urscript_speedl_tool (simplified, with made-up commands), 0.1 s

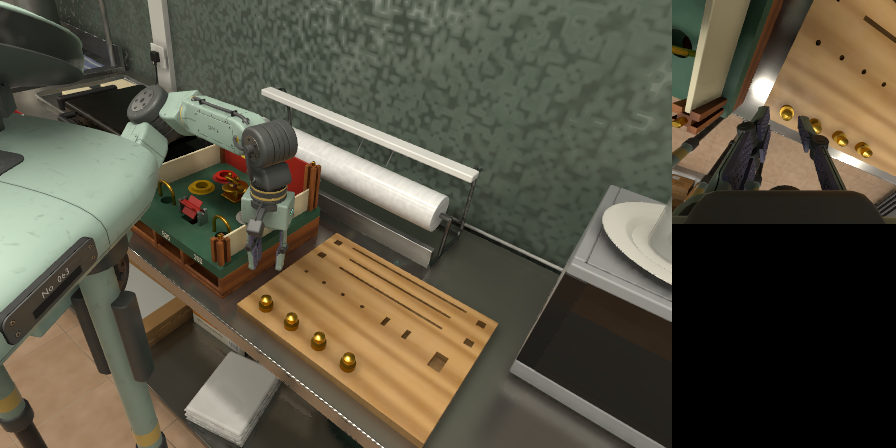R -73 569 643, 0 100 0, 98 0 -18, 36. Base. Camera 704, 6 59 80, 99 -11 0

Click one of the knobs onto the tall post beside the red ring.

speedl(in_tool([-0.049, 0.012, 0.121, 0.01, -0.01, -0.07]), a=5)
rq_move(178)
set_base([0.000, 0.000, 0.00])
